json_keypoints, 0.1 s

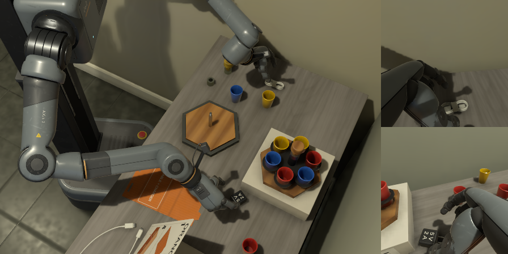R 558 -434 90, 48 35 -80, 50 -86 -8, 40, tips 17 7 124, 27 85 126, 6 44 75, -13 40 66. L 679 37 89, 49 -19 -85, -18 -98 11, 35, tips 17 -11 124, 27 -81 125, 6 -44 75, -13 -40 66. Camera 517 -943 1307, -6 51 -86, 100 9 -2
{"right": {"points": [500.0, -476.8, 186.7, 542.4, -408.2, 92.8, 572.6, -460.3, 87.8], "thumb": [16.9, 7.4, 123.8], "index": [27.0, 84.9, 125.6], "middle": [5.6, 43.8, 74.8], "ring": [-13.1, 40.3, 66.4]}, "left": {"points": [621.2, 59.4, 191.6, 674.5, 10.4, 92.1, 684.5, 64.0, 86.2], "thumb": [17.2, -11.1, 123.8], "index": [26.7, -81.2, 125.2], "middle": [5.6, -43.8, 75.4], "ring": [-13.1, -40.2, 66.4]}}

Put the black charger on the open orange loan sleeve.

{"right": {"points": [500.1, -476.9, 173.5, 542.5, -408.3, 79.6, 572.8, -460.5, 74.6], "thumb": [17.0, 7.1, 123.8], "index": [27.5, 85.1, 125.6], "middle": [5.6, 43.8, 75.0], "ring": [-13.1, 40.3, 66.5]}, "left": {"points": [621.3, 59.3, 178.4, 674.6, 10.3, 78.9, 684.6, 63.8, 73.0], "thumb": [17.1, -11.0, 123.8], "index": [26.7, -81.1, 124.4], "middle": [5.6, -44.0, 75.7], "ring": [-13.1, -40.2, 66.3]}}
